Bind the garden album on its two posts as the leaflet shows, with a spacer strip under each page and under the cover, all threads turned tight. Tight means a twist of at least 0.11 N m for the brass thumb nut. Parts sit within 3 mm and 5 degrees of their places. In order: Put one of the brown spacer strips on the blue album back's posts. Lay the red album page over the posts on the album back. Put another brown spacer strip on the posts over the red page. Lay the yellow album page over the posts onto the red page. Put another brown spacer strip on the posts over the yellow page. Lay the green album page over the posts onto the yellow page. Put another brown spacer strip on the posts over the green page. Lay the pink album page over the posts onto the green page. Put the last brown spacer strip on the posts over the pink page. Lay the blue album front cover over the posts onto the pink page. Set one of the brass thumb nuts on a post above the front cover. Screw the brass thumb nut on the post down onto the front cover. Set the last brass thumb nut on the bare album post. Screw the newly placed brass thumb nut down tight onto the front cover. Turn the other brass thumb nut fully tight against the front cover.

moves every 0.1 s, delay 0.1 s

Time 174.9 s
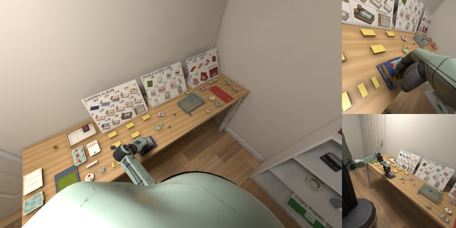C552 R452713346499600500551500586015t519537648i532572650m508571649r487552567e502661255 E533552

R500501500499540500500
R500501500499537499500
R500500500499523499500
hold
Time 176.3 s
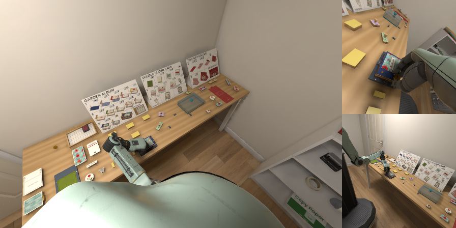C552 R452713346500600500590500544020t519534649i531575650m508573649r487552567e488657269 E533552

Rt500497500r500499506
Rt500501500r500499506
R500500500500490500500r500499506
R499500500501471499500m500501500r500498505
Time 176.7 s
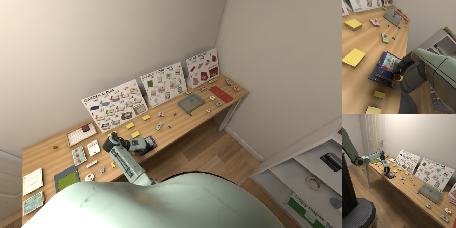C552 R452713346500600500589500546029t519531649i531580650m508579650r487551574e488657268 E533552

R499500500501459499500r500498504
R500500499501458500500
R501500499501460500500r500500502
R501500500501463500500r500500501
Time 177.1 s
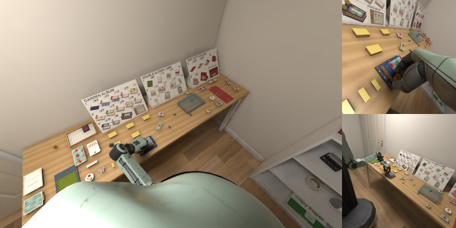C551 R451713346501600501549499587028t519532649i531580650m508580650r487548579e499661258 E533552

R500500501501465501500
R500500500500468501500
R501499499500470501500
R501499500501472501500
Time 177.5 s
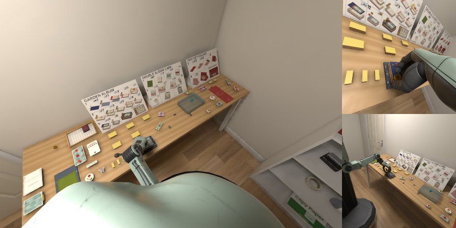C552 R452713346501600501498499600028t519532649i531580650m508580650r487548580e509662249 E533552

R501500500501473501500
R500500500500474501500
R500500500500475501500
R500500501500475500500
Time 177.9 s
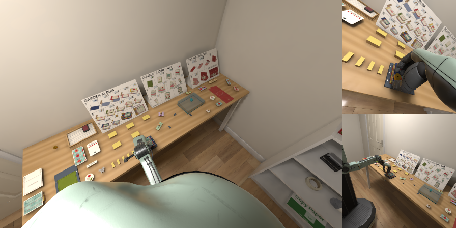C552 R452713346499600501458498591028t519532649i531580650m508580650r487548580e512662245 E533552

R501500501500474500500
R501500500500474500500
R500500500500473500500
R500500500500471500500
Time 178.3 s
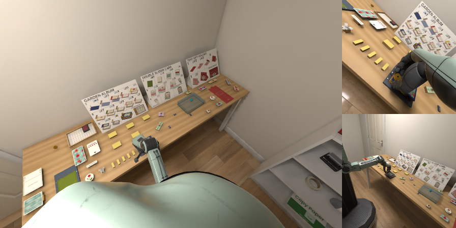C552 R452713346499600502426498567028t519532649i531580650m508580650r487548580e510662248 E533552

R501500500499470500500
R501500501499467500500
R500500501500464500500
R500501500499462500500
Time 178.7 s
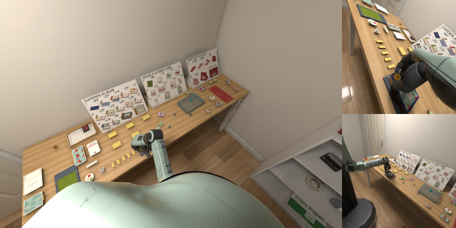C552 R452713346498600501403498524028t519532649i531580650m508580650r487548580e507661259 E533552

R500501500499459499500
R500500501499456499500
R500499500499454499500
R500499500499460500500t500503500i499495499m500498500
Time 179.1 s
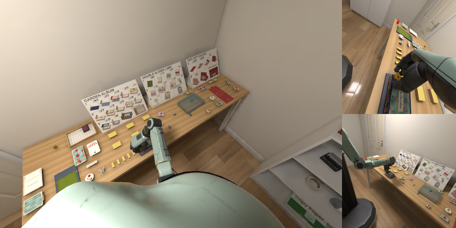C552 R452713346498600500408498460028t519532649i531580650m508580650r487548580e503657278 E533552

R500499500499479500500t500505500i499493499m500496500
Rt500505500i500494500m500496500
R501500499500499499500t500504500i500496500m500496500
Rt500499500i500497500m500496500
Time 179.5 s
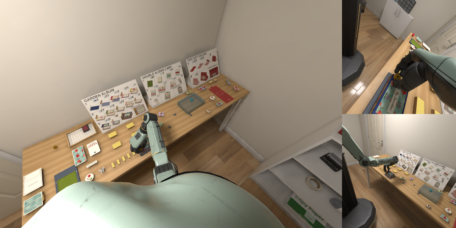C552 R452713346498600499423498436020t519536649i531574650m508576650r487548580e499652288 E533552

Rt501502499i500499499m501500500
Rt501506498i500498499m500499499r500500498
Rt501510498i499496499m500498499r500500496
R500499500500507500500m500497499
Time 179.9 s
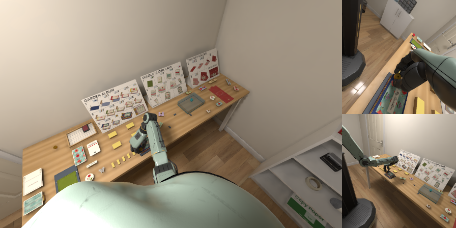C552 R452713346498600499423498436017t520538648i531573650m508575649r487548579e498652288 E533552

R500499500500523500500i499495499m500496499r500500496
R500499499500536500500t501509497i499494498m500495498r500500497
R500499499500540500500r500500497
R500499499500540500500t501509498r500501497
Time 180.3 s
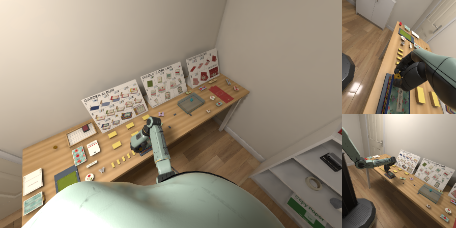C552 R452712346498600499404498471015t519539648i531572650m508574649r487548574e502656280 E533552

R500499499501540500500r500501497
R500500500501539500500
R500500500501537500500m500496499r500501497
R500499500501534500500
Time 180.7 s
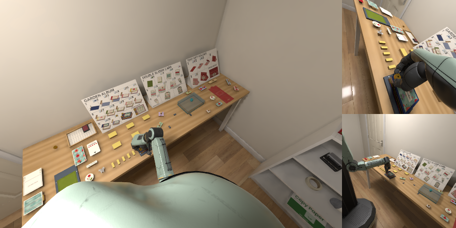C552 R452712346499600500405499530015t519539649i531572650m508574649r487550571e507661262 E533552

R500499500501532500500
R500500500501530500500t502510498r500501498
R500500500501527500500
R500500500501526500500
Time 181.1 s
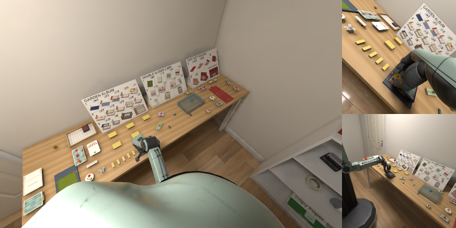C552 R452712346499600501430499571015t519539649i531572650m508574649r487551568e510662249 E533552

R500500500500526500500
R500500500500525500500
R500500500500525500500
R500500500500525500500
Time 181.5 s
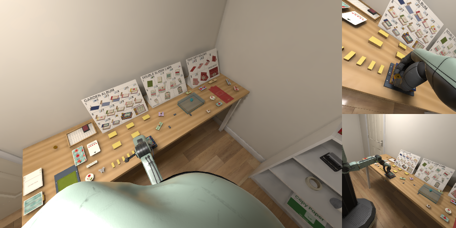C552 R452712346499600501463499593015t519539649i531572650m508574650r487551567e512662245 E533552

R500500500500526500500
R500500500500527500500
R500500500500529500500
R500500501500532500500
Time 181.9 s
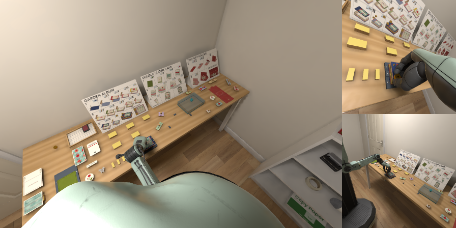C552 R452712346500600501503499600015t519539649i531572650m508574650r487551567e510662247 E533552

R500500501500534499500
R500500500500536499500
R501500500500538500500
R501500501499539500500
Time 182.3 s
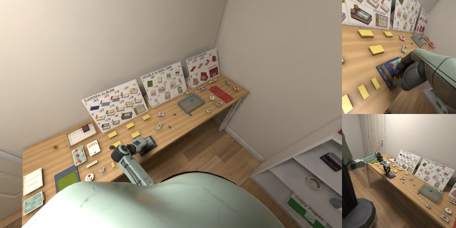C552 R452712346501600502554498584015t519539649i531572650m508573650r487551567e502661256 E533552

R500501501499540500500
R500501500499534499500t501506498i499497499m500498499
R501500500499518499500t500501500i500499500m500499500
Rt500499500i500501500m500501500
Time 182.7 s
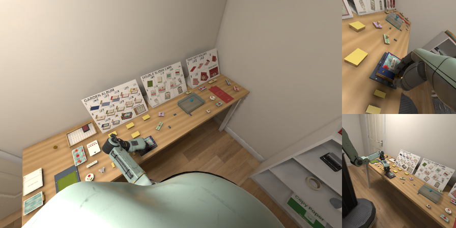C552 R452712346502600502589498545016t519538649i531572650m508574650r487551567e489657267 E533552

R501500500499501500500
Rt501500500i500502500m500502500
Rt500500499
R500500500t500497500i500504500m500504500
